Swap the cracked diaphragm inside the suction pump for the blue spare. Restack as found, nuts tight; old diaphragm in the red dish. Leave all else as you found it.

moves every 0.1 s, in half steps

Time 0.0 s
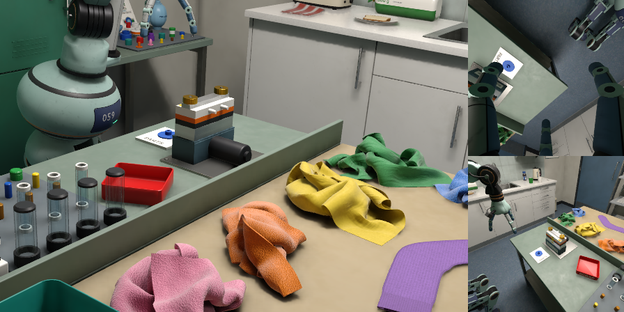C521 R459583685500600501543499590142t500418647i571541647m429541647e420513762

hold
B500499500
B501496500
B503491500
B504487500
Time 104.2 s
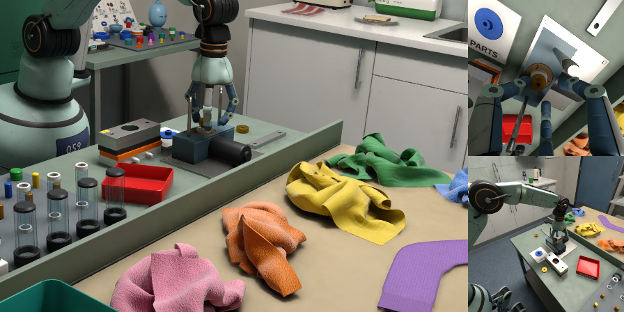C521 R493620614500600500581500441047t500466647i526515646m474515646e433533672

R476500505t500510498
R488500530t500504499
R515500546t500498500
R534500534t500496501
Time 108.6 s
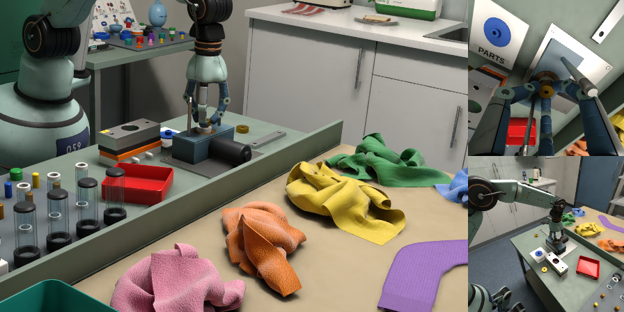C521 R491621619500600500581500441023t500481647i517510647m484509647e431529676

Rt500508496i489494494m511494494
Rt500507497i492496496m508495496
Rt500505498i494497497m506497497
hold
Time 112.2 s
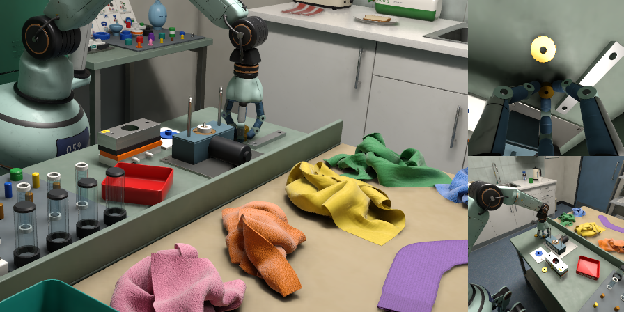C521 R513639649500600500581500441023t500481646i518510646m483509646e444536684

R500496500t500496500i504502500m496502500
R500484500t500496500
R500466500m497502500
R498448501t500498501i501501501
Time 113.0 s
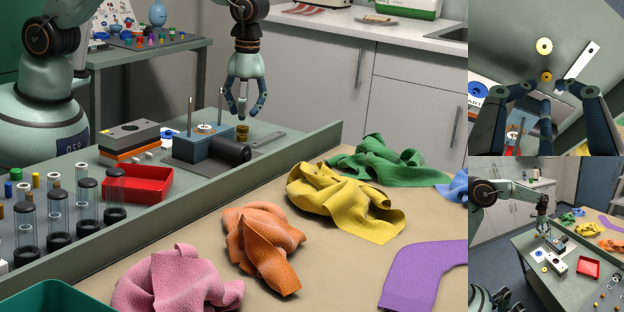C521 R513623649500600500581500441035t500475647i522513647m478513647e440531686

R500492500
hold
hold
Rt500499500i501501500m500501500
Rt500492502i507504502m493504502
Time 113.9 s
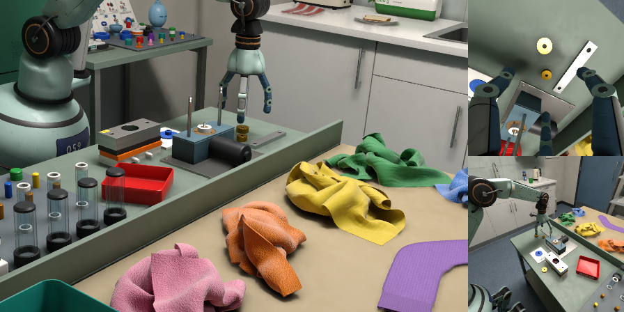C521 R513622649500600500581500441126t500428650i561535650m439535650e439530686

Rt500483496
hold
Rt500498499
R499500496t500505500i496498500m505498500
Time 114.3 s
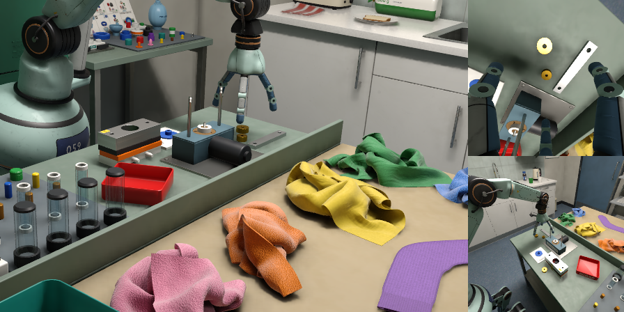C521 R513622649500600500581500442142t500418647i571540647m429540647e439530686

R486498480t500513500i490495500m510495500
R470494460i490495500
R454492440t500509499i491495499m508495499
R445490427t500506499i492495499m508495499
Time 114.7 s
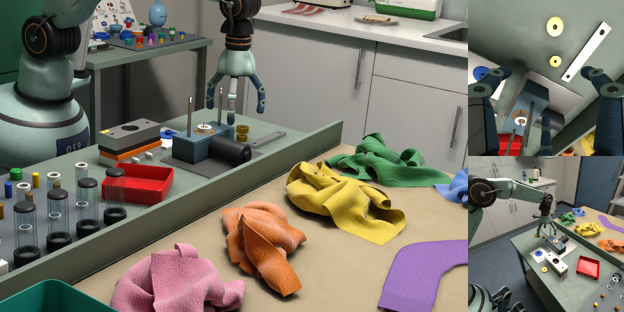C521 R505621639500600500581500442120t500432647i559534647m441534647e437529683

R440488420t500505499i491495499m509495499
R441490424t500505500i490494500m510494500
R446492431t500506500i489494500m511494500
R454496440t500507500i489494500m511494500
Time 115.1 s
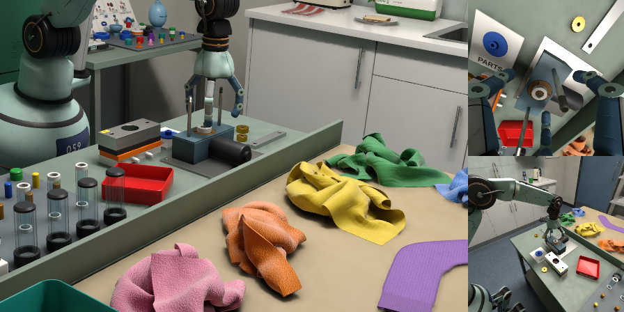C521 R493619623500600500581500442098t500439647i547527647m453527647e432528678

R473508463t500508500i489494500m511494500
R490518485t500508500i490494496m511494496
R497514497t500508500i490494492m510494492
Rt500509500i488493487m512493487
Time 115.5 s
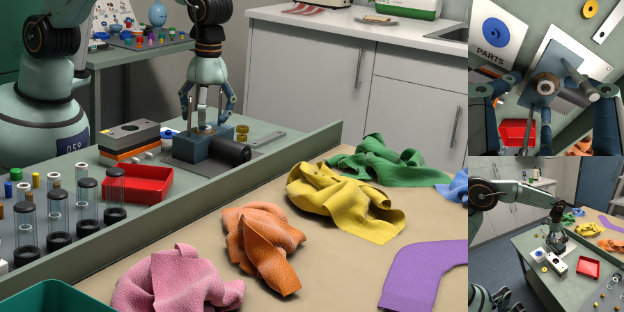C521 R491622619500600500581500442070t500449647i534520641m466520641e431529675

Rt500510499i490494490m510494490
Rt500512493i496498494m504498494
Rt500512490i497498498m503498498
Rt500512488
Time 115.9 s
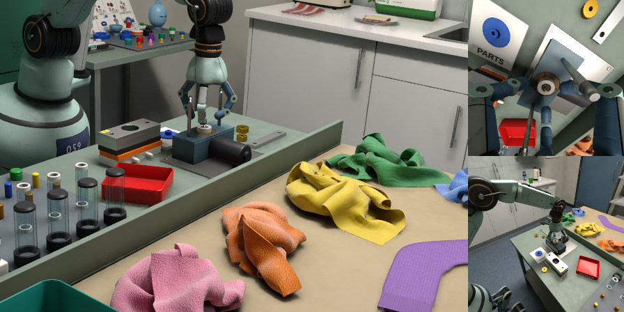C521 R491621619500600500581500441051t500462641i527516633m473516633e431529676

Rt500509494i497498499m500500499
Rt500502501i495497498m504498498
Rt500498502i499500500m501499500
Rt500500497i501500500
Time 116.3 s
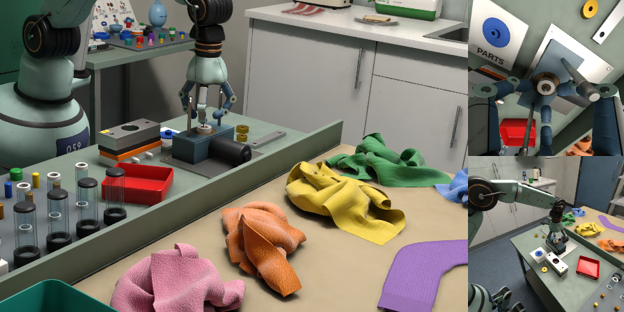C521 R491621620500600500581500441043t500467637i523514632m476514632e431529676

Rt500503496
Rt500501498i499499499m502499499
Rt500502499i495498498m505497497
R502504499i500501500m500501500
R502514499t500502499i502501501m498501501
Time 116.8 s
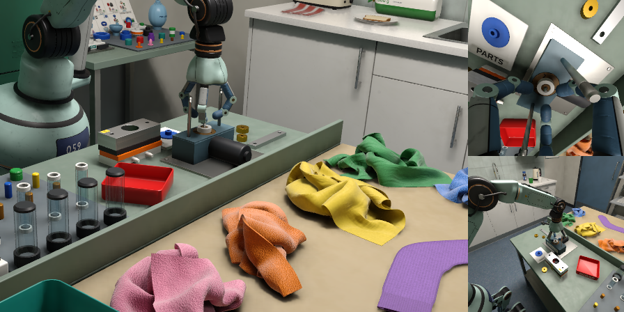C521 R491622619500600500581500441038t500470633i522513631m478513631e431529675

R500524500
R500526500
R500522500t500511500i491495500m509495500
R500518500t500502499i498499499m503499499
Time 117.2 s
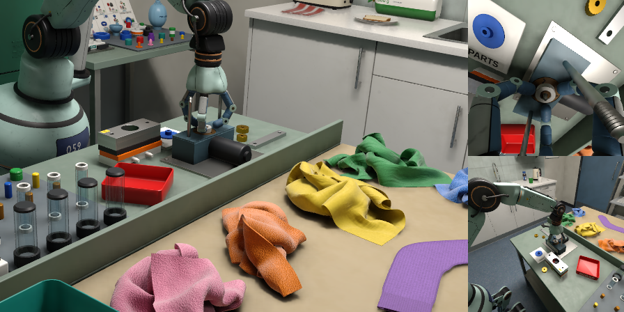C521 R491627619500600500581500441033t500476633i521512633m479512633e432530674

R500510500t500503500i497499500m503499500
R500504500t500498500i499500500m501500500
Rt500501500i496498499m504498499
Rt500504498i494496497m506496497
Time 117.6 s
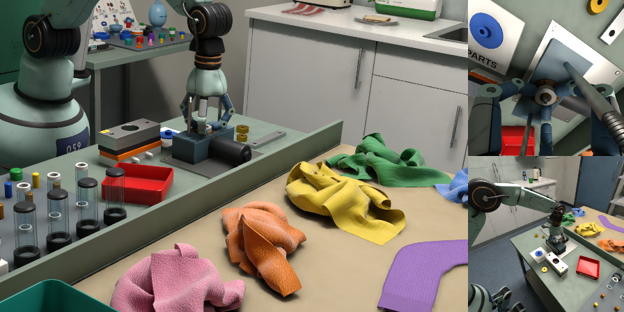C521 R491628619500600500581500441031t500476632i520512632m480512633e432531674

Rt500505500i496497500m504497500
Rt500501500i499500500m501499500
Rt500502499i497498498m503498498
R500494500t500504497i494496496m506496496
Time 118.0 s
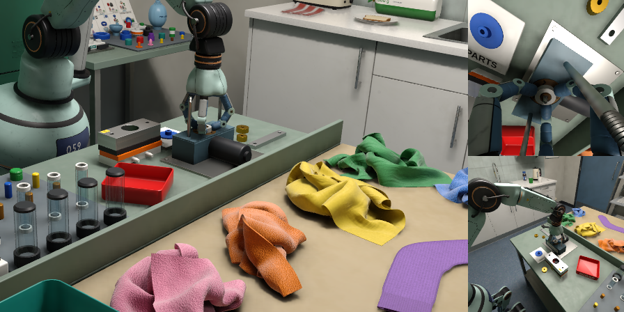C521 R491628619500600500581500441028t500477633i519511632m482511632e432531674

R500482500
R500472500i494497497
R498470501
R500462500
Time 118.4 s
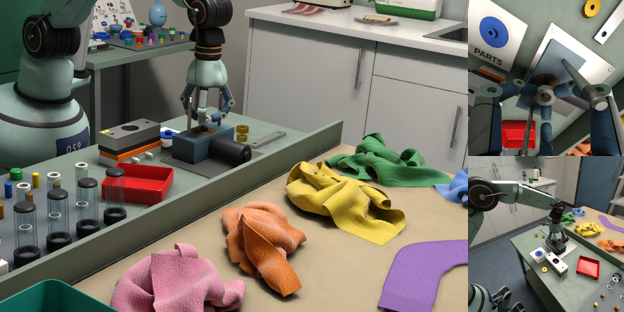C521 R491622620500600500581500441027t500477632i518510632m482511632e431529675

R500446500
R500428506
R500414517
R501422530
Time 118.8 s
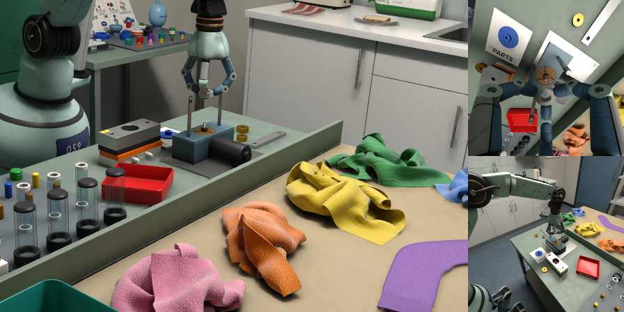C521 R491606622500600500581500441027t500477632i518510632m482511632e428525679

R500450545
R501488559
R503526571
R503554576
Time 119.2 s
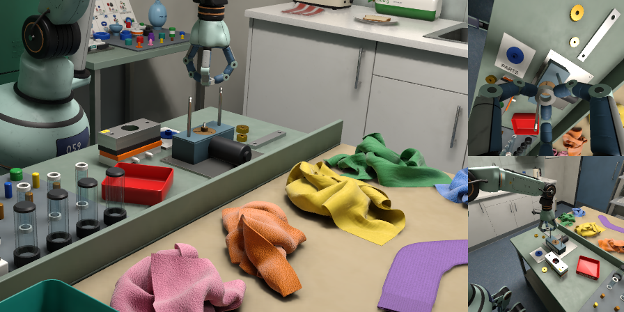C521 R491604633500600500581500441027t500477632i518510632m482511632e425520686

R503570571
R503576565
R502580561502500499500
R501582559
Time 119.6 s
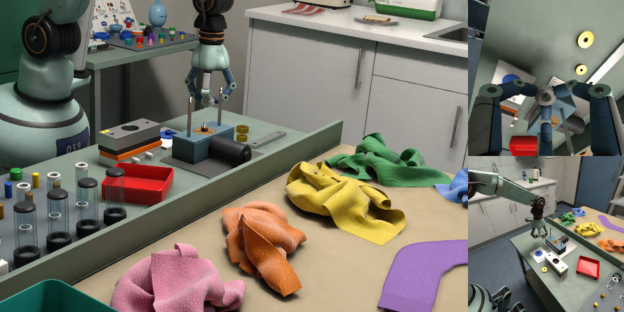C521 R491623650500600500581500441027t500477632i518510632m482511632e425519690

R502584557
R502580551
R502568540
R502554527
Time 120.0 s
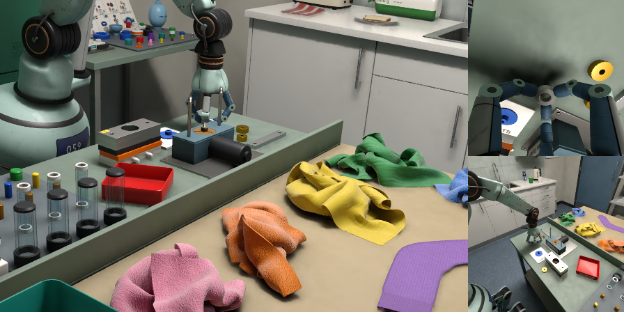C521 R492639660500600500581500441027t500477632i518510632m482511632e430522691

R500536513
R499522503
hold
hold
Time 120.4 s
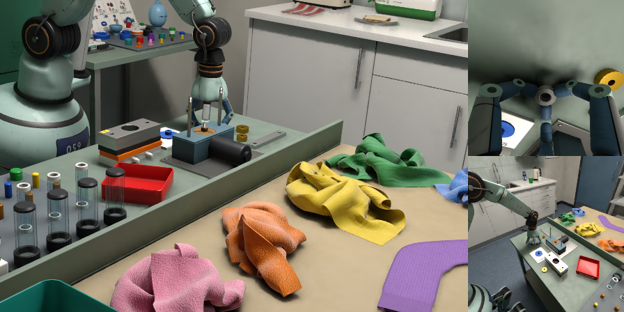C521 R492643661500600500581500441027t500477632i518510632m482511632e432524690

R500500500
hold
Rt500502499i497499498m503498498
Rt500501500i499500500m501500500
Rt500498500i502501500m498501500
Rt500496500i503502500m497502500
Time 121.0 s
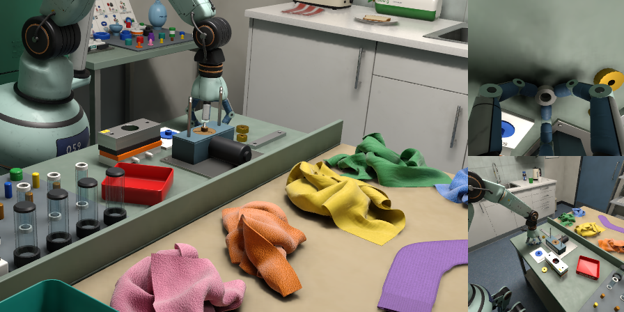C521 R492643661500600500581500441029t500476632i519511632m481511632e432524690

R500490500t500494500i506503500m494503500
R500466496t500495500m494503500
R500440487t500503500i499499500m501499500
R497420475t500507499i494496498m506496498
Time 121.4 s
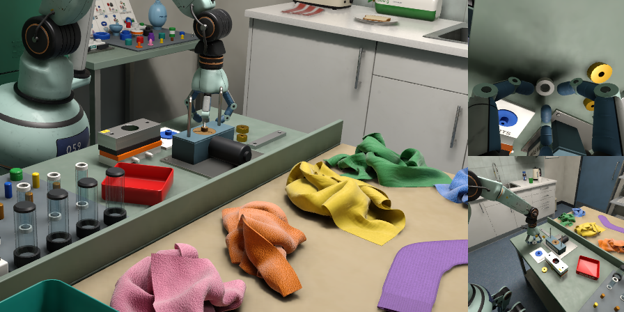C521 R492636660500600500581500441040t500472632i524514632m476514632e429521691

R497412465t500505500i496498500m504498500
R499410453t500505501i496498501m504498501
R498414445t500500501i499500500m501500500
R497420441t500501501i499499501m501499501
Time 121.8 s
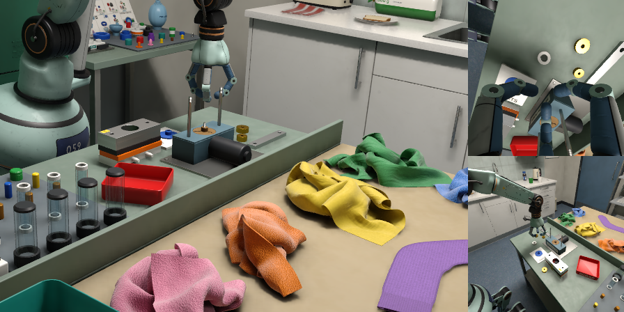C521 R492616650501600500581500441027t500478633i519511632m481511632e423518691

R497424435t500500499i498499499m502498499
R498432428t500502500i499500501m501499501
R498448422t500502499i498499499m502499499
R497472418t500501500i500500501m500500501
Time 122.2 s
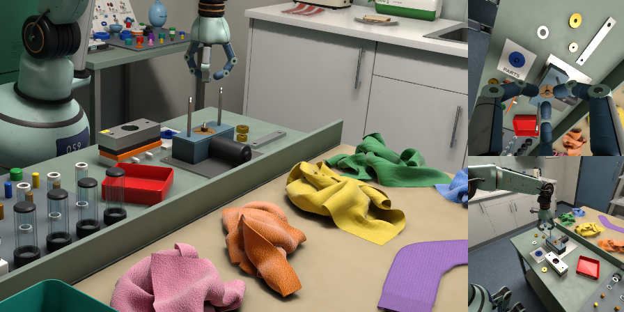C521 R491602635500600501581500442025t500479632i517510632m483510632e424520686

R497506424
R499548441
R502576459
R502590476
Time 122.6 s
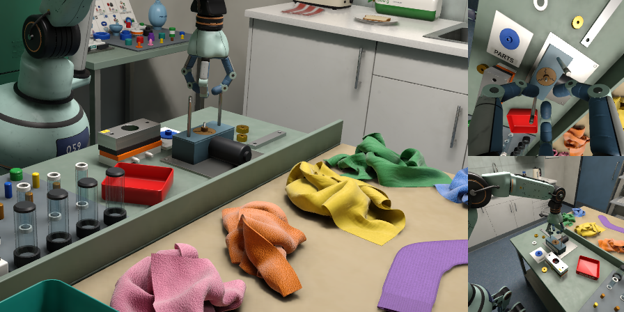C521 R491610621500600501581500442025t500480632i518510633m482510633e429526678

R500584487
R499568496
R500550500t500504501i495497500m505497500
R500536500
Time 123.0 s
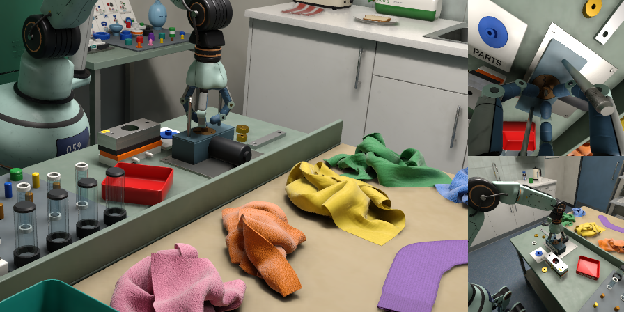C521 R491625619500600501581500441024t500480632i517510633m483510633e432530675

R500524500t500504500m505497499
R500510500t500504499i495497499m505497499
Rt500504500i495497500m505497500
Rt500499500i499499500m501500500
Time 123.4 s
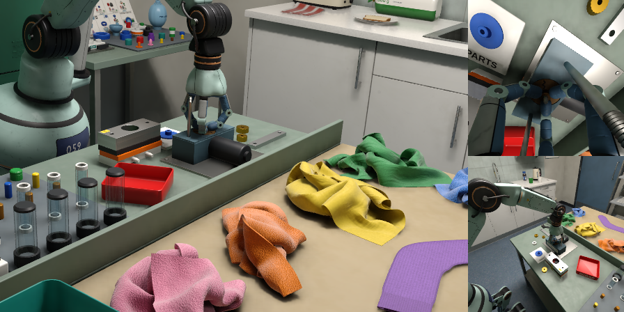C521 R491628619500600500581500441013t500485633i512507633m488507633e432531674

Rt500501498i497498497m503498497
Rt500503497i495497495m505497495
Rt500504497
R500492500
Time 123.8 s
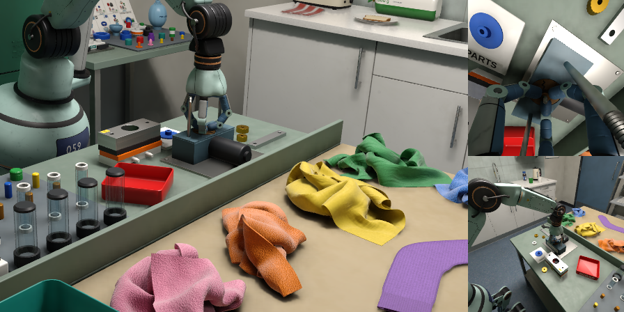C521 R491628619500600500581500441012t500484632i511507632m489506632e432531674

R500476500
R500466500
R500462500
R499456498
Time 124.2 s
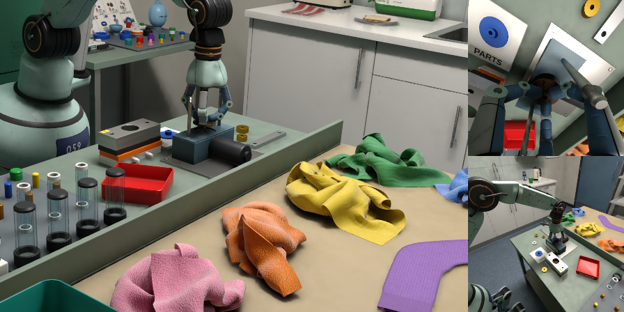C521 R491623619500600500581500441012t500484632i511507632m489506632e431529675

R497442497
R492430490
R486422475
R477426455
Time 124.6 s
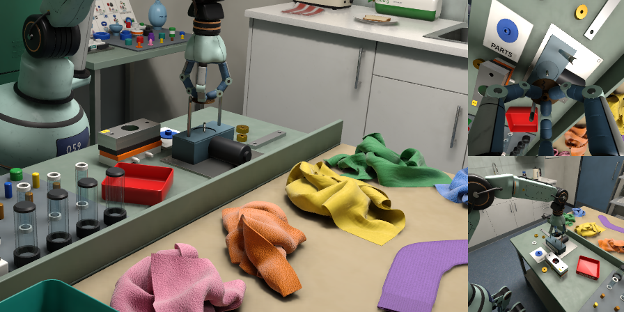C521 R489607616501600500581500442012t500484632i511507632m489506632e428527676

R465444436
R458468422
R453492415
R452512413
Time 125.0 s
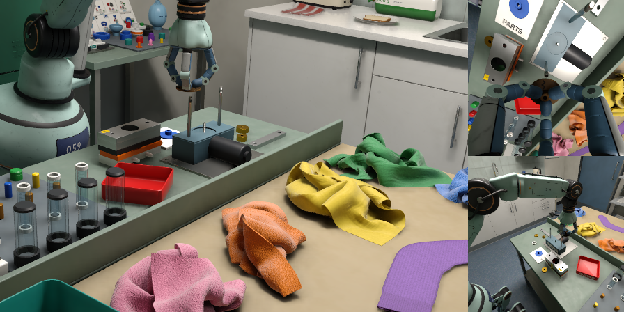C521 R482599603501600501581500442012t500484632i511507632m489506632e426530668

R455526414498500501500
R457536420
R457544420
R458552424
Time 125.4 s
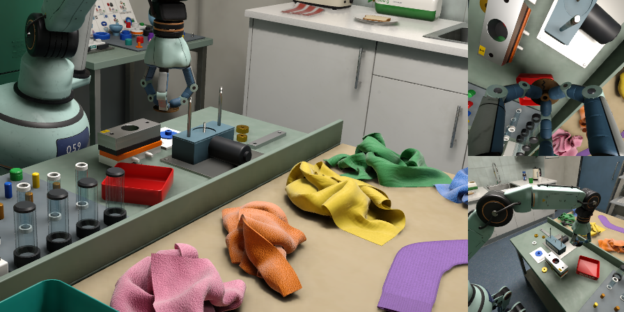C521 R471606582500600501581500442012t500484632i511507632m489506632e425540656

R460558428
R464564434i497497497m504497497
R469572441
R476568453
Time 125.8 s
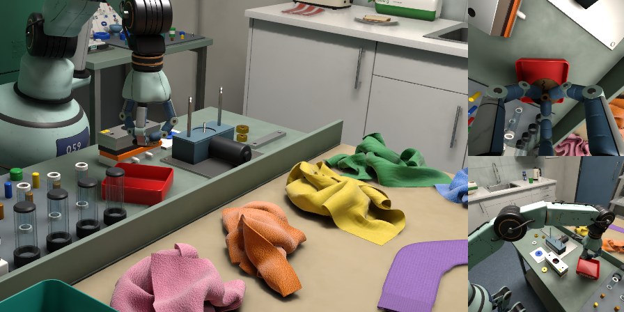C521 R464619569500600501581500442012t500484632i511506632m489506632e424552645

R485558471
R492540486
R499518496
hold
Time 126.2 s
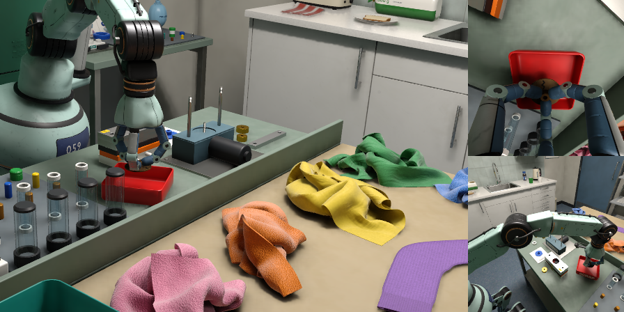C521 R461630563501600500581500442012t500484632i512506632m489506632e423557641

hold
hold
R500500500
R500508500
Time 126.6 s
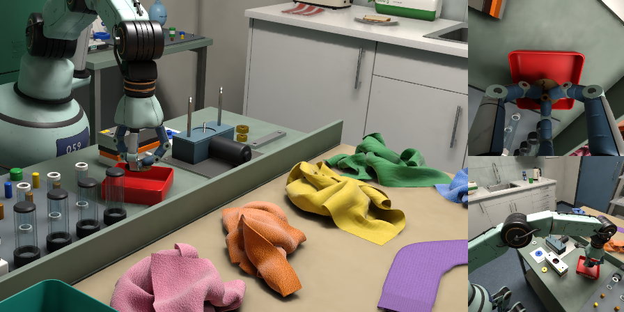C521 R461630563501600500581500442012t500484632i512506632m489506632e423557642

R500522500
R500534500
R499540498
R500538500
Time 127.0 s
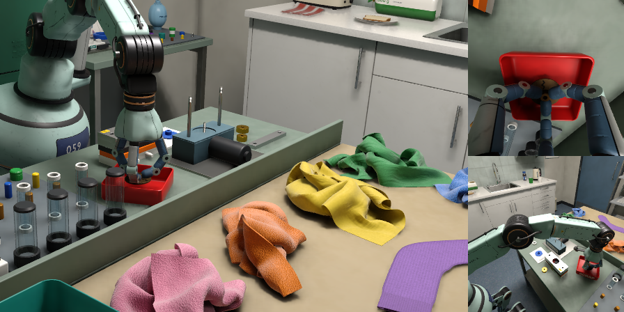C521 R461637563500600500581500441012t500484632i512506632m489506632e424558641

R500534500i496497498m503496498
R500524500
R500512500
hold
